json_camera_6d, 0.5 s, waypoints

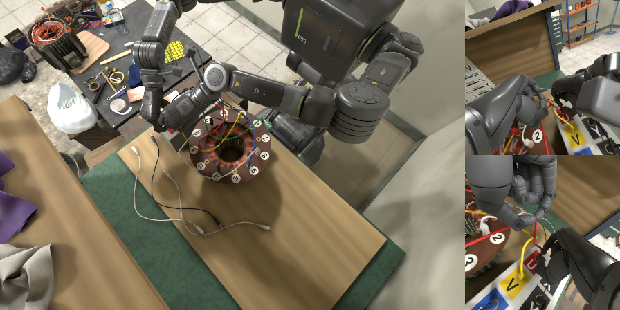R -212 -98 786, 28 47 84, -43 84 -33, 0, tips 19 35 106, 19 56 108, 7 45 63, -10 43 56, -22 42 51. L -178 -104 698, -35 18 92, 74 -55 39, 0, tips 18 -40 107, 19 -52 108, 6 -45 63, -10 -43 56, -22 -41 51. Base. Camera 832, -2 -37 -93
{"right": {"position": [-0.212, -0.098, 0.786], "rotation": [0.859, 0.266, -0.438, -0.429, 0.841, -0.331], "gripper": 0.000, "thumb": [0.019, 0.035, 0.106], "index": [0.019, 0.056, 0.108], "middle": [0.007, 0.045, 0.063], "ring": [-0.010, 0.043, 0.056], "little": [-0.022, 0.042, 0.051]}, "left": {"position": [-0.178, -0.104, 0.698], "rotation": [-0.580, -0.812, -0.061, 0.735, -0.555, 0.390], "gripper": 0.000, "thumb": [0.018, -0.040, 0.107], "index": [0.019, -0.052, 0.108], "middle": [0.006, -0.045, 0.063], "ring": [-0.010, -0.043, 0.056], "little": [-0.022, -0.041, 0.051]}, "base": [0.000, 0.000, 0.000]}

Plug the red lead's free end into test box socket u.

{"right": {"position": [-0.210, -0.096, 0.784], "rotation": [0.860, 0.268, -0.434, -0.425, 0.847, -0.319], "gripper": 0.004, "thumb": [0.020, 0.033, 0.106], "index": [0.019, 0.059, 0.108], "middle": [0.007, 0.045, 0.063], "ring": [-0.011, 0.043, 0.056], "little": [-0.022, 0.041, 0.051]}, "left": {"position": [-0.178, -0.103, 0.698], "rotation": [-0.582, -0.811, -0.064, 0.735, -0.558, 0.386], "gripper": 0.000, "thumb": [0.020, -0.058, 0.095], "index": [0.022, -0.036, 0.096], "middle": [0.006, -0.044, 0.063], "ring": [-0.010, -0.042, 0.056], "little": [-0.021, -0.040, 0.052]}, "base": [0.000, 0.000, 0.000]}
